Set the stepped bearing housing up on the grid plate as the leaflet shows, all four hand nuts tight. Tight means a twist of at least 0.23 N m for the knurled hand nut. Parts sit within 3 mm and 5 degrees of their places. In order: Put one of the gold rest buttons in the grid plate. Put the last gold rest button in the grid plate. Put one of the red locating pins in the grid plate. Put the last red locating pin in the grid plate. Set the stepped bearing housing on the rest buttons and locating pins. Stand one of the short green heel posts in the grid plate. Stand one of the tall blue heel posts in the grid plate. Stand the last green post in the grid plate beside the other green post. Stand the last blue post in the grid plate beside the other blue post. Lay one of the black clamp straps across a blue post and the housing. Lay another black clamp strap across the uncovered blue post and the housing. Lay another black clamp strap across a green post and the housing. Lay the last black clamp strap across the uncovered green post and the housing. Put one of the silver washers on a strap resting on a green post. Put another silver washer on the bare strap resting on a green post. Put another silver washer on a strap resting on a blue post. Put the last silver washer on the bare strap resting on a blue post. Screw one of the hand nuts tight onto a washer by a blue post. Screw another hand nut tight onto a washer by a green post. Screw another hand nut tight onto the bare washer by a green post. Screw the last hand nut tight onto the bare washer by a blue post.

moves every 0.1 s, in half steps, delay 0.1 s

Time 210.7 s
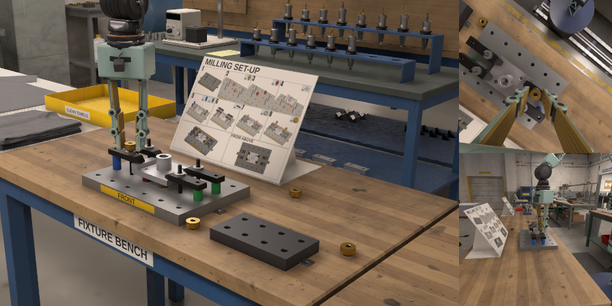C518 R439612622500600500401500516038e393443553

R500500500500418500500
R500500500500418500500
R500500500500418500500
R500500500500418500500
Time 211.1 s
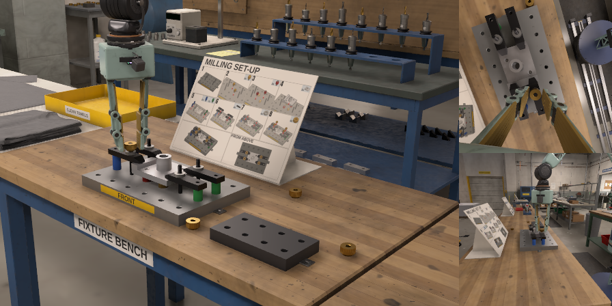C518 R439612622500600500410500455038e393443553

R500500500500418500500
R500500500500420500500
R500500500500420500500
R500500500500418500500
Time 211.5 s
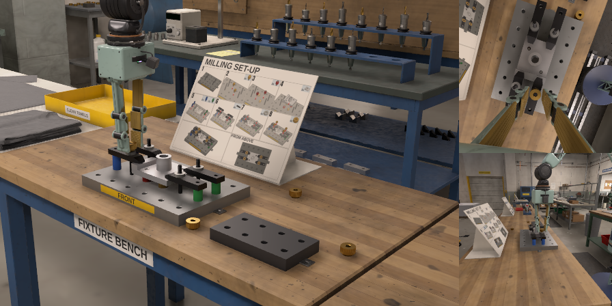C518 R439612622500600500452500412038e393443553

R500500500500418500500
R500500500500418500500
R500500500500418500500
R500500500500420500500
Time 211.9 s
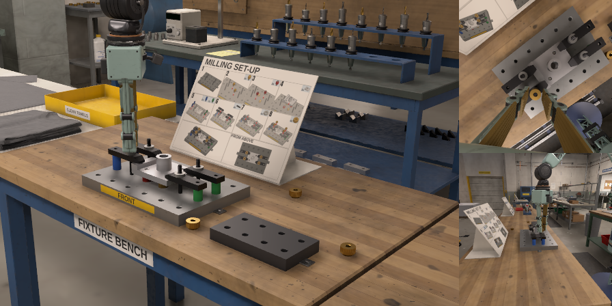C518 R439612622500600500505500400038e393443553

R500500500500418500500
R500500500500418500500
R500500500500418500500
R500500500500420500500
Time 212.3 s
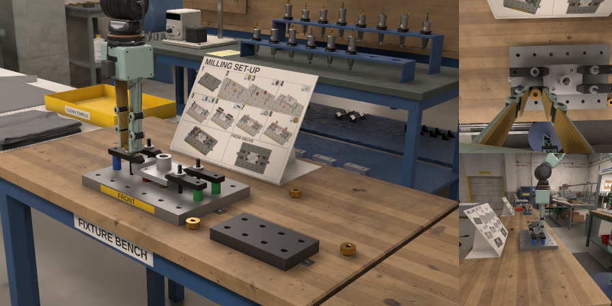C518 R439612622500600500561500421038e393443553

R500500500500420500500
R500500500500418500500
R500500500500418500500
R500500500500418500500
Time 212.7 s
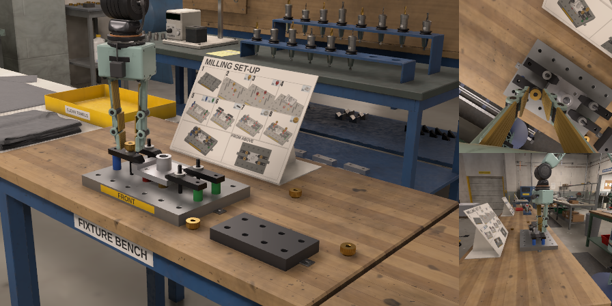C518 R439612622500600500596500470038e393444553

R500500500500418500500
R500500500500418500500
R500500500500420500500
R500500500500420500500
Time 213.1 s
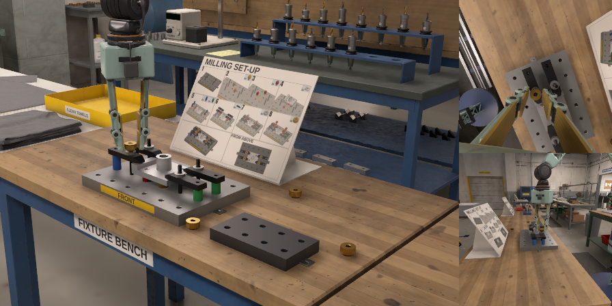C518 R439612622500600500595500531038e393444553

R500500500500418500500
R500500500500418500500
R500500500500418500500
R500500500500418500500
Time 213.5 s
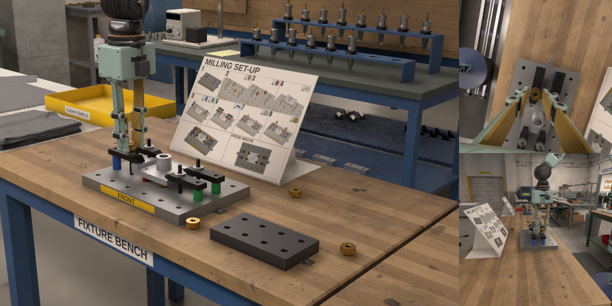C518 R439613622500600500553500585038e393444554

R500500500502420500500
R500500500502420500500
R500500500500418500500
R500500500500418500500
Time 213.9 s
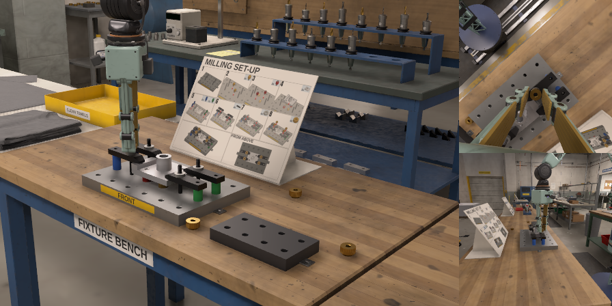C518 R439612622500600500495500600038e393444553

R500500500500418500500
R500498500500418500500
R500500502500438500500
R500500500500470500500
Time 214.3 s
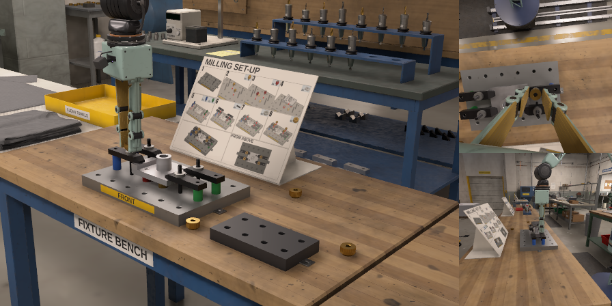C518 R439612622500600500439500579038e393444553

hold
R500500500
R500502500500502500462
hold
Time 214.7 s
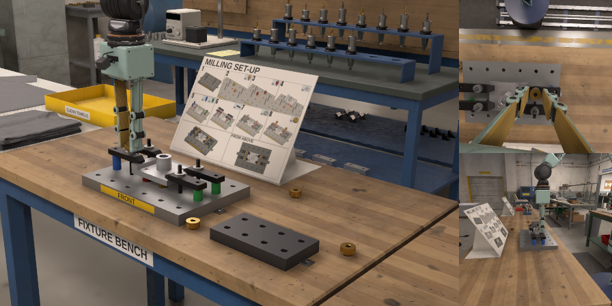C518 R439612622500600500434500575038e393444553

R500500500
hold
hold
hold
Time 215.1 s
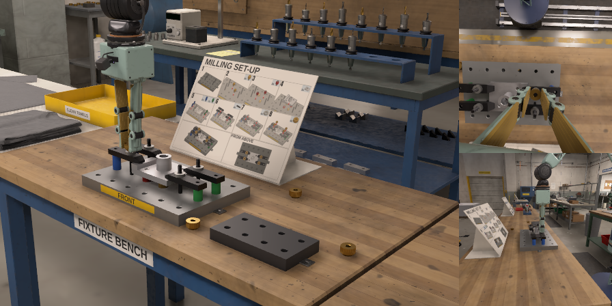C518 R439613622500600500434500575030e393444554

R500498500500518500500
R500498500500550500500
R500498500500574500500
R500498500500582500500
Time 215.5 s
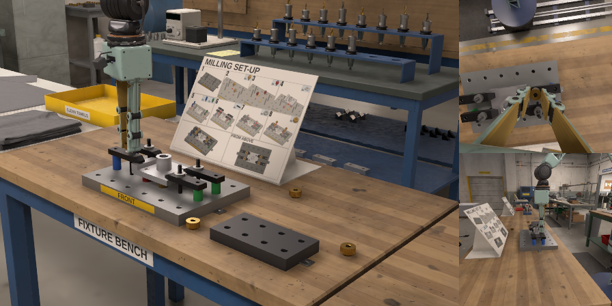C518 R439613622500600500454500589030e393444554

R500498500500582500500
R500498500500582500500
R500500500500582500500
R500500500500582500500
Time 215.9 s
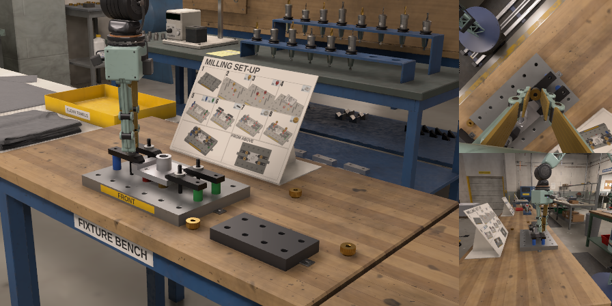C518 R439613622500600500514500599030e393444554

R500500500500580500500
R500500500500582500500
R500500500500582500500
R500500500500580500500
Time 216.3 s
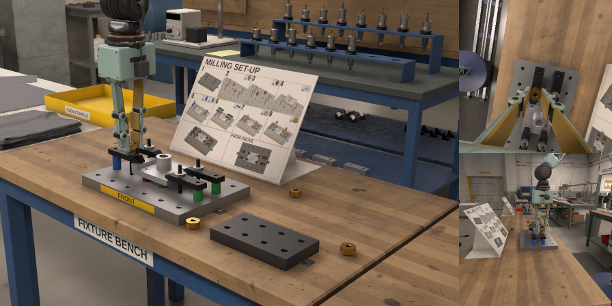C518 R439613622500600500569500573030e393444553

R500500500500582500500
R500498500500582500500
R500498500500582500500
R500498500500582500500
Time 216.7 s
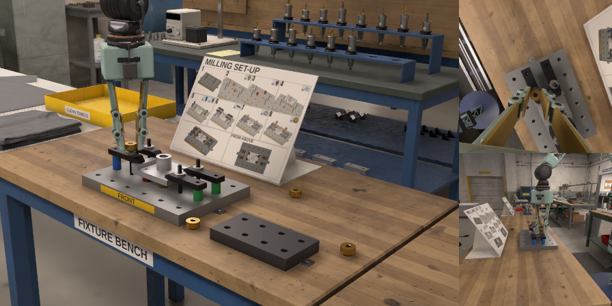C518 R439613622500600500598500520030e393444553

R500498500500582500500
R500498500500580500500
R500498500500580500500
R500498500500582500500
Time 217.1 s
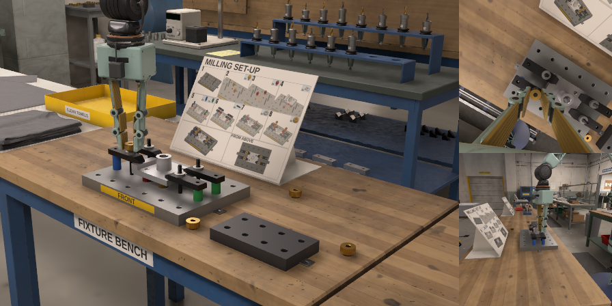C518 R439613622500600500592500460030e393444553

R500498500500582500500
R500498500500582500500
R500498500500582500500
R500498500500582500500
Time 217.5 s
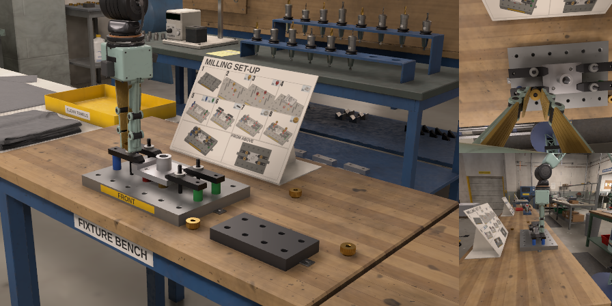C518 R439613622500600500552500414030e393444554

R500498500500582500500
R500498500500580500500
R500498500500580500500
R500498500500582500500
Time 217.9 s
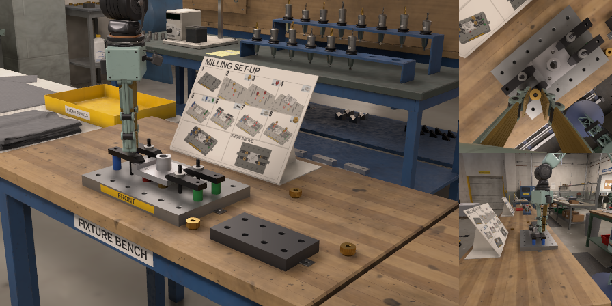C518 R439613622500600500493500400030e393444554

R500498500500582500500
R500498500500582500500
R500498500500582500500
R500498500500582500500
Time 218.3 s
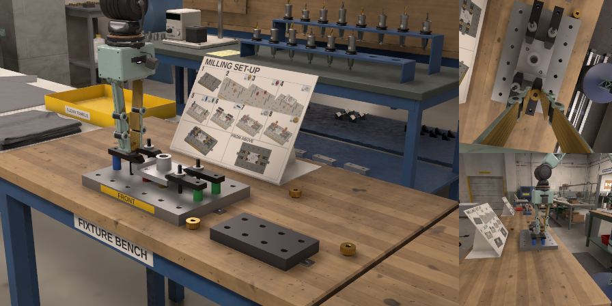C518 R439613622500600500437500423030e393444554

R500498500500582500500
R500498500500580500500
R500498500500580500500
R500498500500582500500
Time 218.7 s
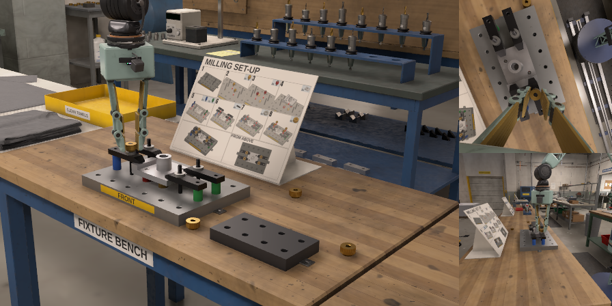C518 R439613622500600500406500466030e393444554

R500498500500582500500
R500498500500576500500
R500498500500548500500
hold
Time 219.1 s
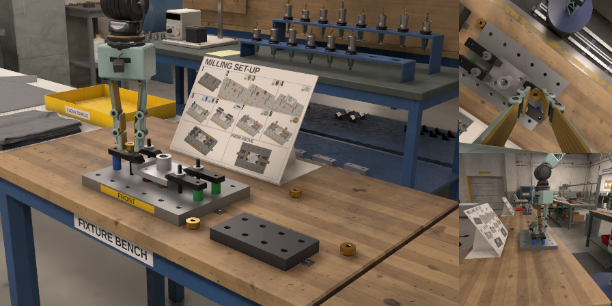C518 R439613622500600500404500529030e393444554

hold
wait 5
R500496500500500500510
R500496500500500500508
hold
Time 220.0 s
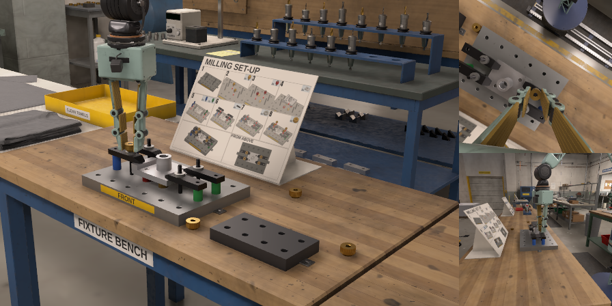C518 R439613622500600500405500532030e393444554

hold
R500502500500482500500
R500502500500450500500
R500500500500426500500
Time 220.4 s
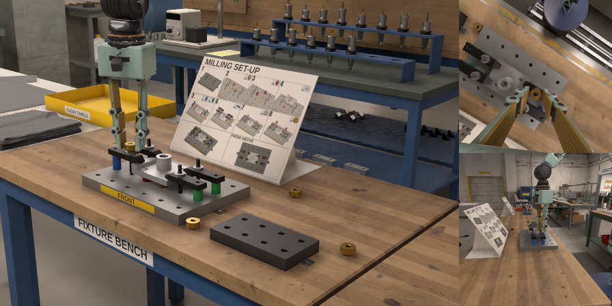C518 R439612622500600500404500527038e393444554

R500500500500418500500
R500500500500418500500
R500500500500418500500
R500500500500418500500
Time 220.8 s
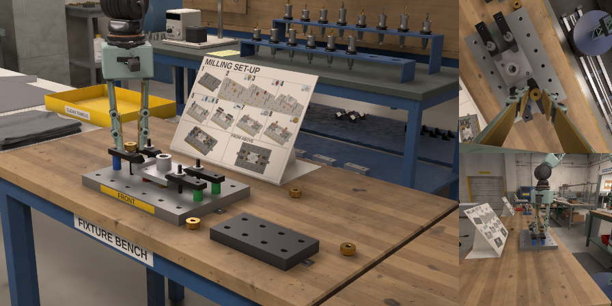C518 R439613622500600500405500470038e393444554

R500500500500418500500
R500500500500420500500
R500500500500420500500
R500500500500418500500
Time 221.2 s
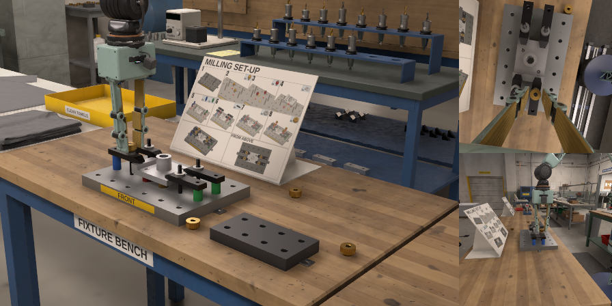C518 R439612622500600500440500420038e393444554

R500500500500418500500
R500500500500418500500
R500500500500418500500
R500500500500418500500
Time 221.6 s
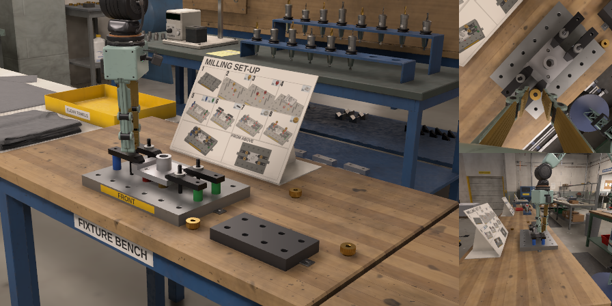C518 R439613622500600500497500400038e393443553

R500500500500420500500
R500500500500420500500
R500500500500418500500
R500500500500418500500
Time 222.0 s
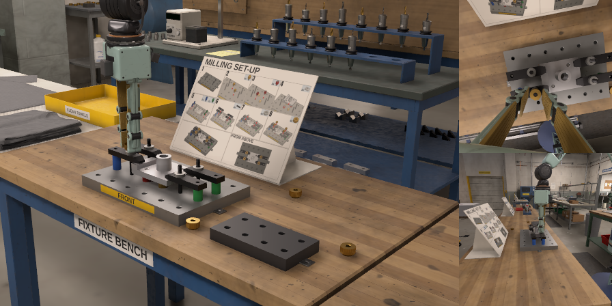C518 R439613622500600500555500416038e393443553

R500500500500418500500
R500500500500418500500
R500500500500420500500
R500500500500420500500
